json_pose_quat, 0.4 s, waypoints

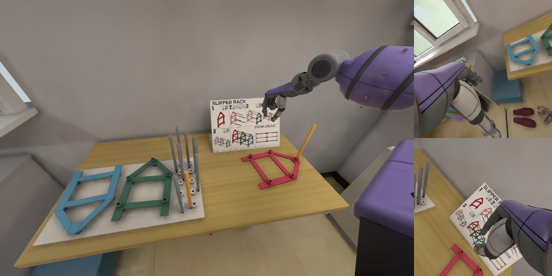R 417 -522 312, 3 0 -100, 100 -7 3, 11, tips 15 29 124, 15 65 125, 7 44 74, -10 40 66. L 295 456 366, 0 0 -100, -100 0 0, 96, tips 15 12 123, 21 -106 124, 4 -106 125, -13 -107 122. Base. Head -34 38. Camera 139 -48 591, 65 -44 -62, -56 -83 0
{"right": {"position": [0.417, -0.522, 0.312], "rotation": [0.010, 0.730, 0.683, 0.011], "gripper": 0.011, "thumb": [0.015, 0.029, 0.124], "index": [0.015, 0.065, 0.125], "middle": [0.007, 0.044, 0.074], "ring": [-0.010, 0.040, 0.066]}, "left": {"position": [0.295, 0.456, 0.366], "rotation": [0.000, 0.707, -0.708, 0.001], "gripper": 0.096, "thumb": [0.015, 0.012, 0.123], "index": [0.021, -0.106, 0.124], "middle": [0.004, -0.106, 0.125], "ring": [-0.013, -0.107, 0.122]}, "base": [0.000, 0.000, 0.000], "head": [-0.593, 0.663]}

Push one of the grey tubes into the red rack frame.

{"right": {"position": [0.467, -0.384, 0.303], "rotation": [0.010, 0.635, 0.772, 0.013], "index": [0.015, 0.065, 0.126], "ring": [-0.010, 0.040, 0.067]}}
